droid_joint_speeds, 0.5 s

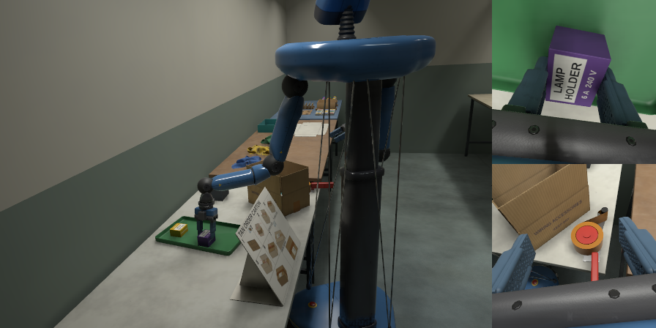R joints 22 -3 122 70 -111 111, 411 -138 325, 18 87 -45, 98 -19 2, 94. L joints 89 12 74 -8 -81 55, 59 667 49, -14 10 -98, -60 -80 0, 54. Torso joints 767. Base. Camera -1455 800 850, 93 -21 -30, -24 -97 -7

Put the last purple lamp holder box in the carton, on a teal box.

[0.00, 0.00, 0.00, 0.00, 0.00, 0.00, 0.00, -0.21, -0.23, 0.82, 0.00, -0.53, -0.22, 0.46, 0.000, 0.000, 0.000, 0.000]
